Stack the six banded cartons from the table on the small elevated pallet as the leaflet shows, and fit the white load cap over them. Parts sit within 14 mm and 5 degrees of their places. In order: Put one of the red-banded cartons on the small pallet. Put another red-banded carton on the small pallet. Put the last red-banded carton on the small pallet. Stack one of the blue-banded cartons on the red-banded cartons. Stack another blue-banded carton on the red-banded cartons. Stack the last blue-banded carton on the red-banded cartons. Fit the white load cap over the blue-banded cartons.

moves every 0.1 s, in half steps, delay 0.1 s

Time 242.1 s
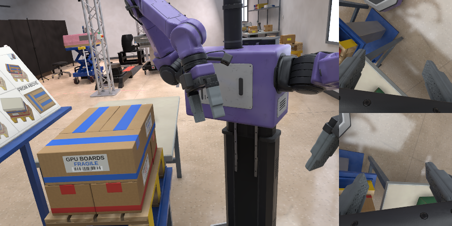C518 R520560410514592464533461414094e479479501 L551560328486592536533539414094e610523373

L496498502 B455504435
B450505429
L501498503 B444505425
B440506422
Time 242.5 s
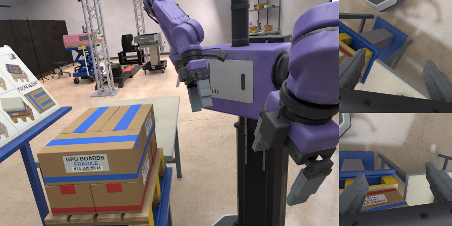C518 R519560434507592462516461409094e496479531 L534560347493592539515539409094e600523381

B436507418
B433507415
B431507416
B430508416
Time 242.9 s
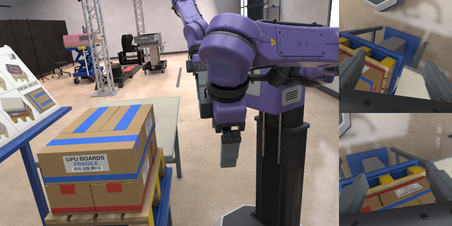C518 R525560466498592461494461408094e527479566 L519560378503592539493539408094e592523395

L503500499 B430508416
B430507419
B431507422
B433507423
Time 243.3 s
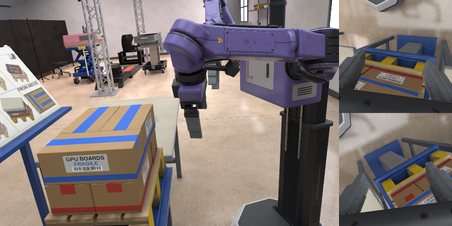C518 R541560496488592463471461413094e567479592 L513560413512592537470539413094e587523411

R501500498 B436506426
L501500498 B440505432
B444505436
B449504441
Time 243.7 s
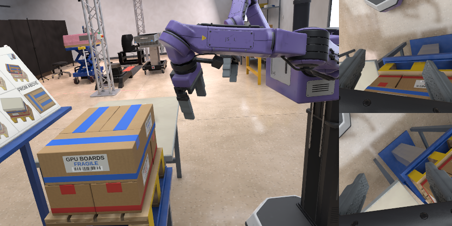C518 R561560518480592466453461421094e607479607 L516560443520592533452539421094e587523425

B455504449
B461503457
L497502498 B467503466
R497502498 L498502496 B474502476
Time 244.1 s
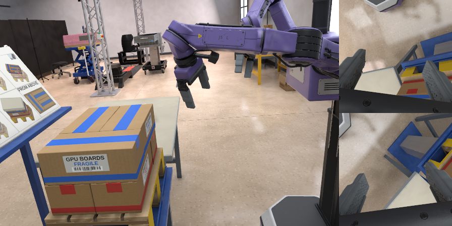C518 R577560531475592470441461429094e636479612 L521560463525592530441539430094e589523435

B481502485
R498502496 L499502494 B489501493
hold
R497500498
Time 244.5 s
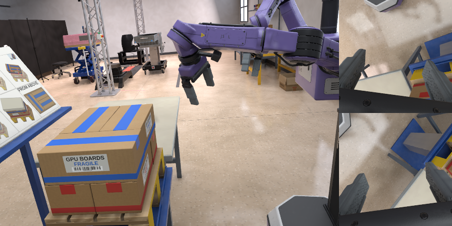C518 R582560533474592470439461431094e643479611 L524560466526592529439539431094e591523436

hold
hold
hold
hold
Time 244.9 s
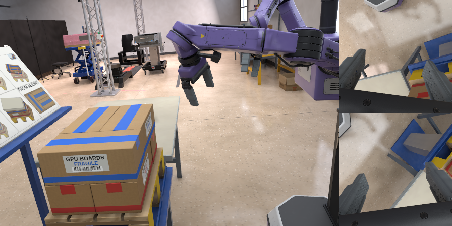C518 R582560533474592470439461431094e643479611 L524560466526592529439539431094e591523436

L500500500500498500500
hold
hold
L500500500500500500500
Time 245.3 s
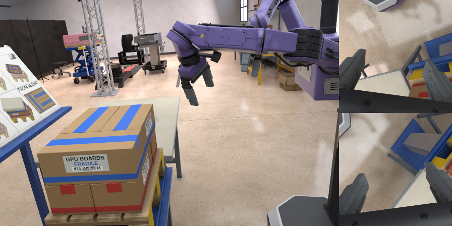C518 R581560533474592471439461431094e643479611 L523560467526592530439539431094e591523436

L502498501
hold
hold
L500500500 B501500500
B504500498
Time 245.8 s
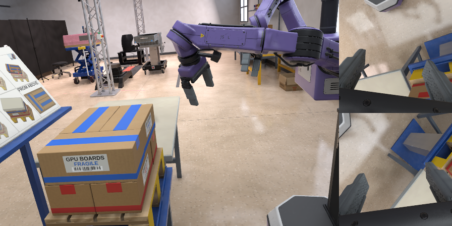C518 R582560533474592471439461431094e643479611 L523560467526592529439539431094e591523436

B510500495
B517500490
B524500484
B531499477
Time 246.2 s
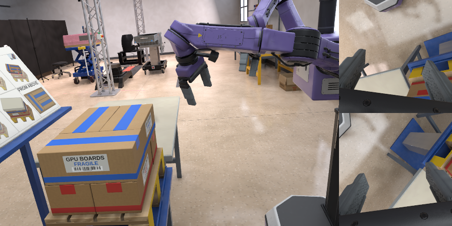C518 R577560534474592471439461431094e637479613 L519560468526592530439539431094e584523438

L495502504 B537498473
B543498470
B549498470
B555497468
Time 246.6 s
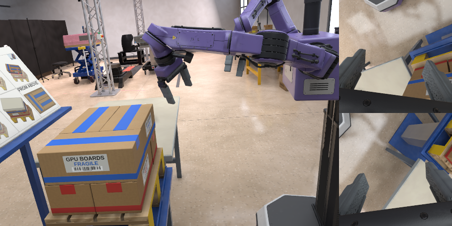C518 R561560543472592472435461435094e625479619 L499560481527592528435539435094e561523448

B559497466
B563496466
R499500504 B567496466
B570496466
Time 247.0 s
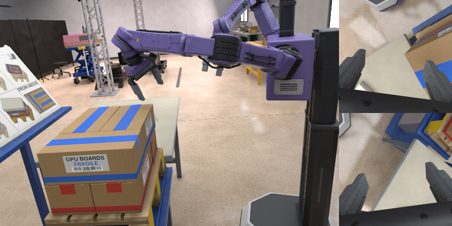C518 R538560559470592475429461441094e608479629 L470560503530592525429539442094e527523465

B573496467
B574496466
B575496466
B576496467
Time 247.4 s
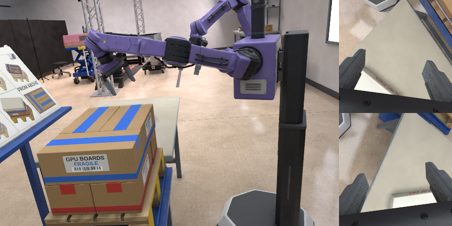C518 R511560581468592478423461449094e589479643 L438560533533592522423539449094e491523489

B576496467
B574497468
B572497469
B571497469
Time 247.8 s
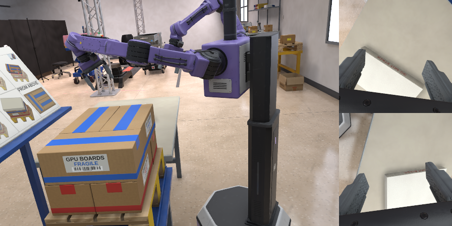C518 R487560606466592482418461457094e570479660 L409560565535592518419539457094e457523516

B568497469
B564497472
B560498474
B556498477
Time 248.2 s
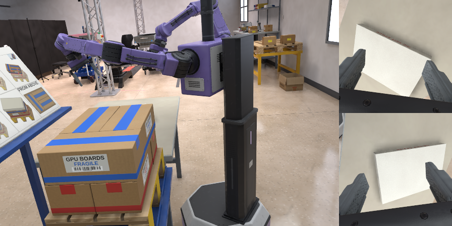C518 R467560631464592485415461465094e556479675 L385561597536592515415539465094e430523543

B550498479
B545498481
R502500497 L504498498 B539499485
B533499489
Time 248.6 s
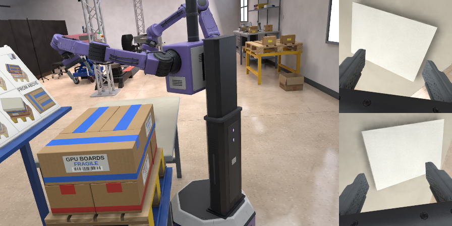C518 R454560650463592488412461471094e546479687 L370561622537592512413539472094e412523564

B526499492
R502498497 B519499495
B512500498
hold
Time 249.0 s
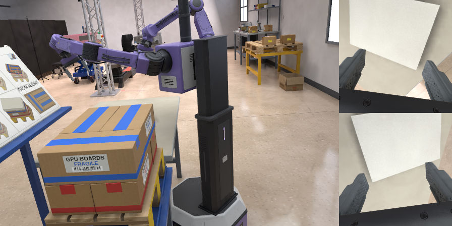C518 R448560659463592488412461474094e542479693 L363561634538592511412539474094e404523572

hold
hold
L501498498
hold
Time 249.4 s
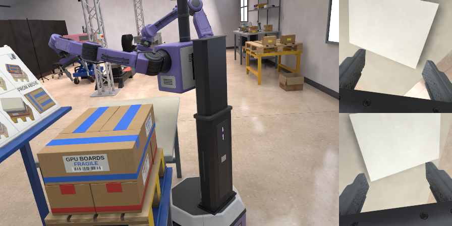C518 R448560659463592489412461473094e541479693 L363560633537592512412539474094e404523572

hold
hold
hold
hold
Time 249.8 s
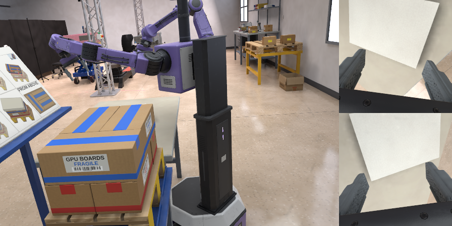C518 R448560659463592489412461474094e542479693 L363560634538592511412539474094e404523572

Re498506511
Re491518535
Re486530558
Re482542574
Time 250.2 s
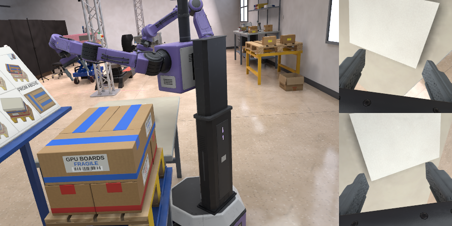C518 R448560659463592489412461474094e541481697 L363560634538592511412539474094e404523572

Re478550577
Re475558577
R499506504e479554565 L501506506
R502516511500502500500e488540547 L501516517500502500500
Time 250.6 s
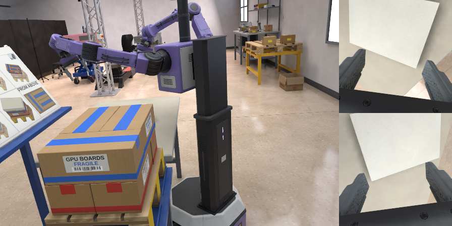C518 R448560659463592489412461474094e537489709 L363560634538592511412539474094e404523572

R503538517e491528528 L502538526
R503566517500504500500e487520516 L502566526500504500500
R503596514e476518508 L501594520
R501620506e462520504 L500620512
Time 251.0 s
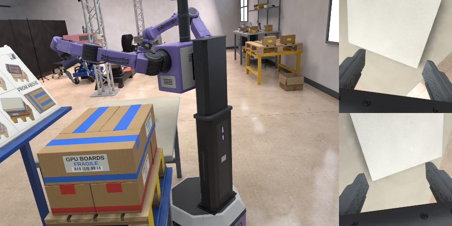C518 R448566662463592489411461475094e535493713 L364567637538592511411539475094e403527574

R501634503e450522496 L498634506
R501642498e440524489 L499642502
R501644498e433526482 L500644500
R503646499e426530475 L500644500
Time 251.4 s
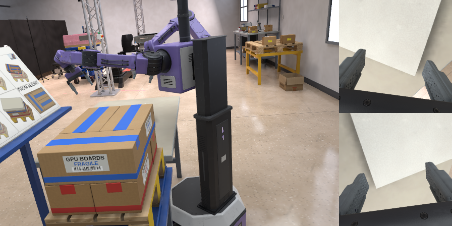C518 R448588662463592490411461475094e526497712 L363588639538592510411540476094e402535573

R503640499e425534472 L500640500
R503628499e429538473 L500628500
R503606499 L500606500
R503578499 L500576500
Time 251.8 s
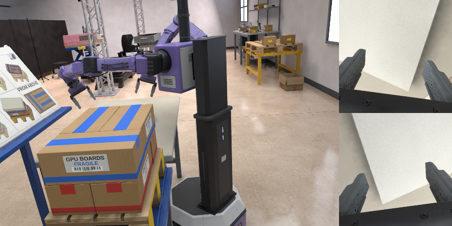C518 R448609662463592489411461475094e514503708 L363610639538592510411540476094e401543575

R503548499 L500548500
R500524500
L501510498
hold
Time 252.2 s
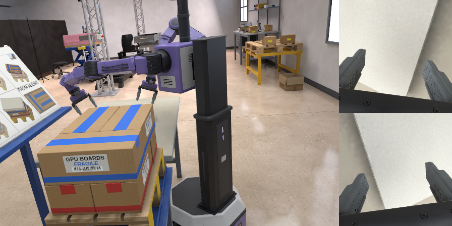C518 R448618662463592489411461475094e511505706 L363618639538592511411539476094e401546576

hold
hold
R500506500 L502506501
R500516500 L503514502
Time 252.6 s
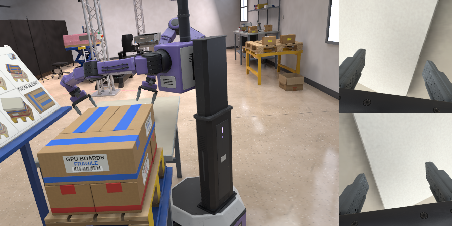C518 R448618662462592489411461475094e511506706 L363618639538592511411539476094e401546576

R497534501 L506532502
R496548499 L508548503
R491558499 L509558504
R488558497 L512558503
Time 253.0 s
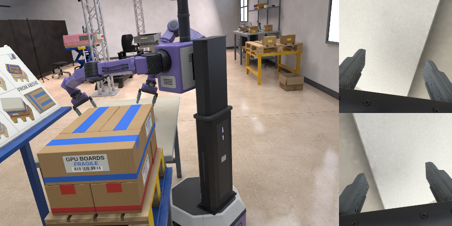C518 R447624662463592489411461475094e507510706 L364625639538592511411539476094e401548577

R488546497 L509546504
R489530498 L509532504
R488516497 L512516503499500502500
R483506496 L518506505
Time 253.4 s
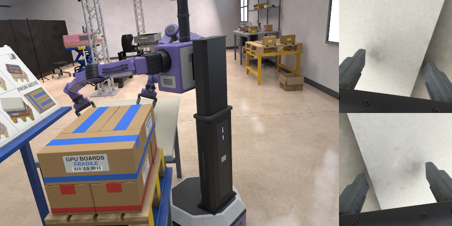C518 R445631661463592489411461475094e504516706 L366631640538592510411539476094e401550578

R482502495 L521502504
R482500495 L518500505
hold
R483498496
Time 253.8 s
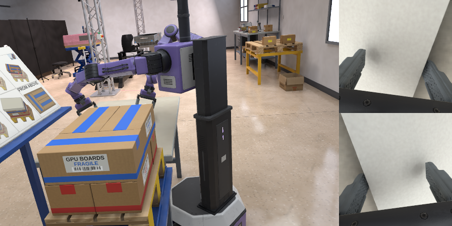C518 R444631661465593490410463475094e502515704 L367631640535593510410537475094e401549577

hold
L513500506
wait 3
R485496497
L513500506
R483494496 L516498505
R483488496 L516490505
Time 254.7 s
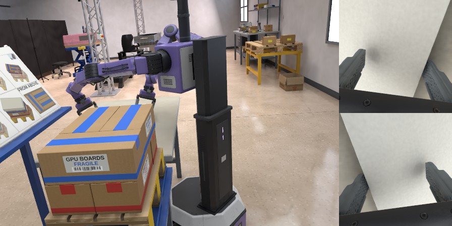C518 R444631661465593490410464475094e502515703 L368631640535593509410536475094e401549576

R483478496 L516482505
R485462497 L514470507e501496491
R484448499 L514456507
R484434502 L516440508
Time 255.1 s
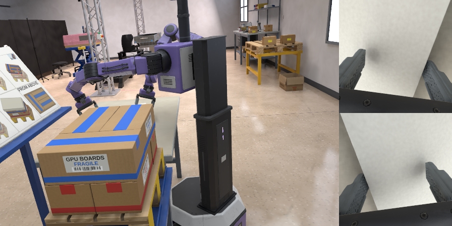C518 R444628661465593490410464475094e504512703 L368628640534593509410536475094e401548575

R487424506497498508500e538460515 L518428509
R488412514497496508500e551462529 L519418515503498492500
R491406525497494508500e562468544 L525412521503496492500
R492402541497490508500e572476557 L529408529503492492500
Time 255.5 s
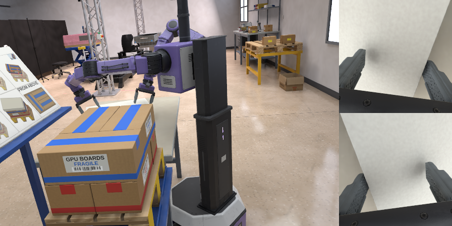C518 R444617662465593490411464474094e511506707 L368617640534593510410536474094e401543572

R495402554497488508500e583486567 L533408536503490492500
R495402569497486508500e592498575 L538408544503488492500
R498402580497484508500e598510577 L542406549503486492500
R500402587496482507500e600518573 L546406554504484493500
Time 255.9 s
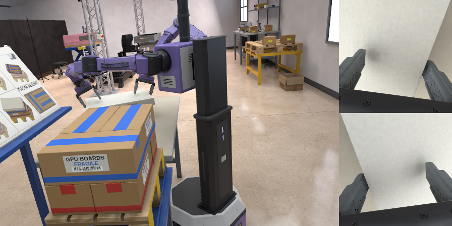C518 R445603671466593488412464468094e524505718 L371602645533594511412535468094e401537571

R501402589496482507500e597522564 L548406558506484492500
R500402591496482507500e589524554 L550406559506484492500
R500402591497482508500e581524544 L550406559504482491500
R501402589496482507500e572522536 L551406560503482492500
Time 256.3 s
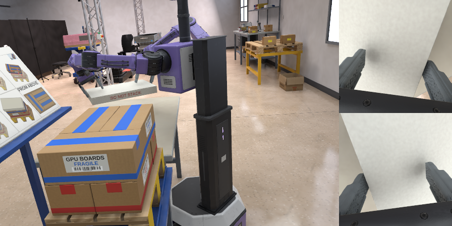C518 R447588686468593485416464460094e539507726 L376588652532594515415535460094e402531573

R501402589496480507500e562520529 L553406561506482492500
R501404589496480507500e551518521 L553404561506484492500
R499404588496482507500e542514516 L553404561506484492500
R499404585496482507500e531512511 L553404561504484493500
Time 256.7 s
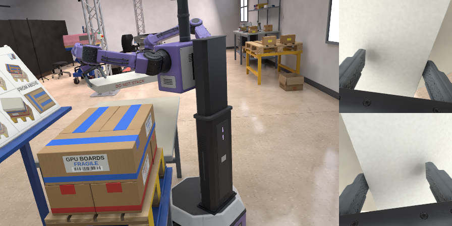C518 R449573701470593481420464451094e547510730 L382573660530594518420535451094e404524576

R499404585496482507500 L555406562504482493500
R500410584496480507500 L555410562506482492500
R499416581496482507500 L555416562506484492500
R498428575494482508500 L553428561506484492500
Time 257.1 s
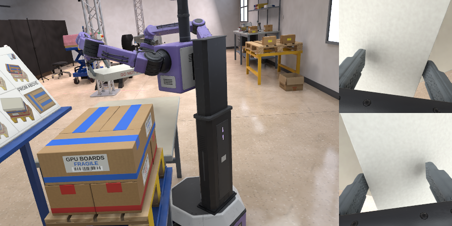C518 R450559716472593478426464443094e550510730 L388559669528594521426535443094e406517581

R496440567496484507500 L549440556506486494500
R495456554496486507500 L544456550506488494500
R495470540496488507500 L539468543506490494500
R493482524 L531480533
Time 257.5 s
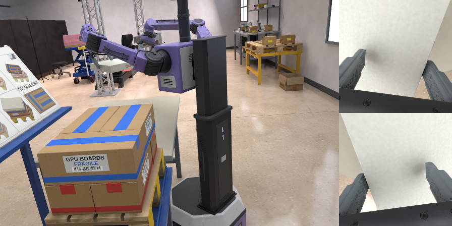C518 R451550729474593476431464437094e548510730 L393550676526594524430535437094e409512586

R492490512496494507500 L527488525506496492500
R492494502 L521494519
hold
hold
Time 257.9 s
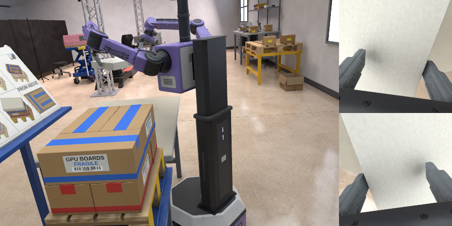C518 R452549733474593475433464435094e547510730 L395549678526593525432536435094e410512587

hold
hold
B498500500
B494500501
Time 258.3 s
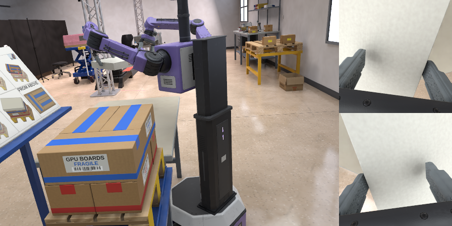C518 R452549733474593475433464435094e547510730 L395549678526593525433536435094e410512587

B487500501
B479500501
B471500501
B465500501
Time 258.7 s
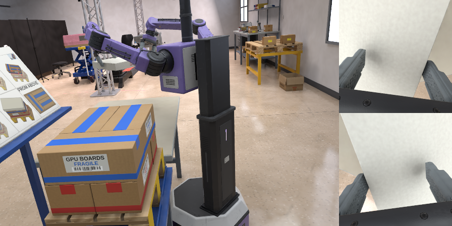C518 R457549727474593475433464435094e553510725 L400549673526593525433536435094e416512581

B459500501
B453500502
B447500503
B441500503
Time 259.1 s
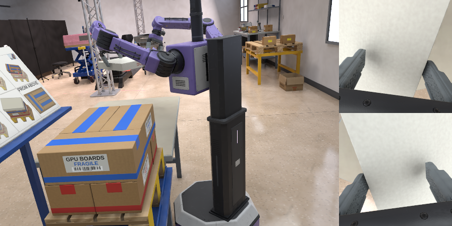C518 R470549714474593474433464435094e566510712 L414549659526593525433536435094e430512567

B437500503
B433500503
B431500503
B428500504
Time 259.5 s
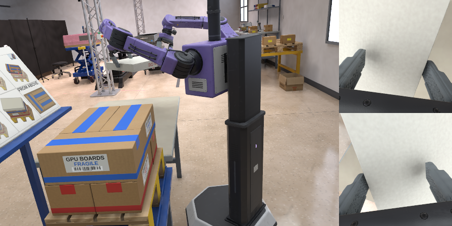C518 R490549694474593474434464434094e586510693 L434549639525593525434536434094e450512548

B426500504
B425500504
B425500504
B425500504
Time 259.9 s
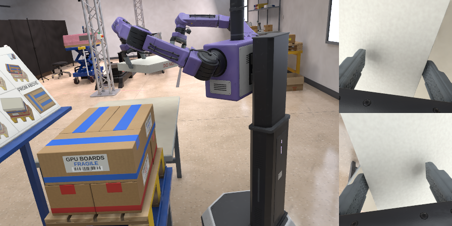C518 R512548672475593474435464433094e608510672 L457548616525593526434536434094e474512526

B427500503
B429500503
B431499504
B434499504
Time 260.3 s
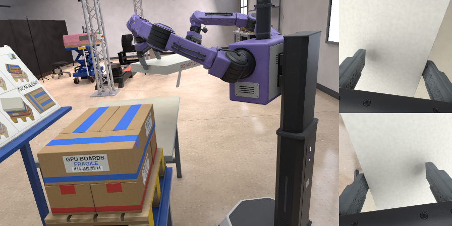C518 R533548652475593474435464433094e629510652 L479549595525593526435536433094e497512504

B439500502
B444500500
B449500501
B454500502
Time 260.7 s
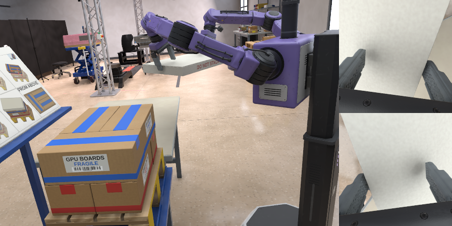C518 R551548635475593474436464432094e646510637 L497548578525593526436536433094e515512488

B460500502
B467500502
B474500502
B481500501
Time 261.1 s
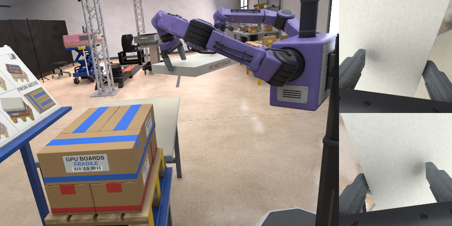C518 R562548625475593474436464432094e657510627 L508548568524593526436536432094e526512478

B488500500
hold
hold
hold
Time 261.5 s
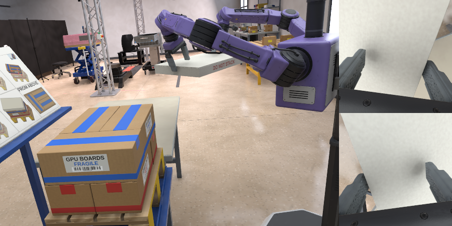C518 R564548623475593474436464432094e659510625 L510548566524593526436536432094e529512476

hold
hold
hold
B500500505
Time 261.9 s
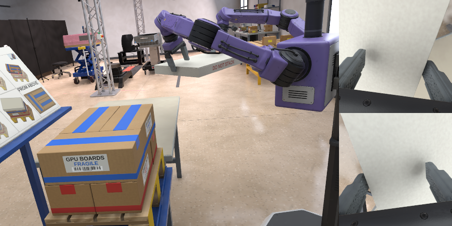C518 R564548624475593474436464432094e659510625 L510548566525593526436536432094e529512476

B502500518
B504500535
B506500551
R484496480 L508500506 B507500562
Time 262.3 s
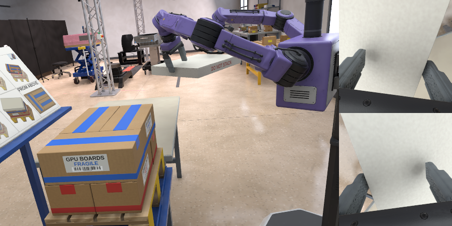C518 R553549617477593471442464427094e648510627 L504548555522593528442536427094e530512466

L508498506 B507500569
B507501570
B507500567
B507500558
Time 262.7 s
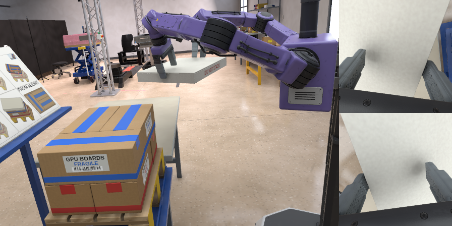C518 R529548597484593468458464417094e620510626 L494549527516593532458536417094e538512446

R497498486 B505500545
B503500529
R500498488 L512498518 B502500513
R504496491 L515496522 B502500511
